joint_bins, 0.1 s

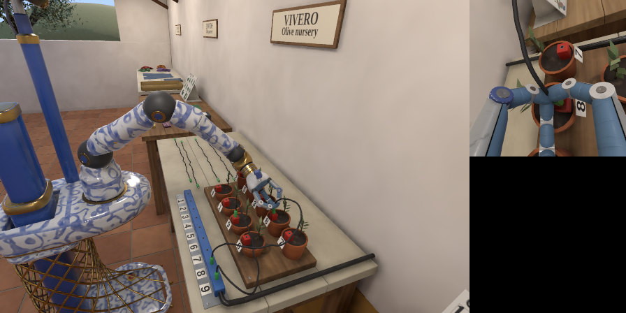R joints 44 50 31 93 -107 59 -85, 592 -397 149, 24 -82 -52, -60 29 -74, 0, tips 0 -2 132, 10 2 130, -9 4 131. Torso joints 524. Base. Camera 143 -928 680, 41 79 -45, 89 -45 3

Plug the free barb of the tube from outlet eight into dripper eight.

128 127 128 129 129 128 128 51 128 123 129 131 130 129 125 130 129 128 128 128 128
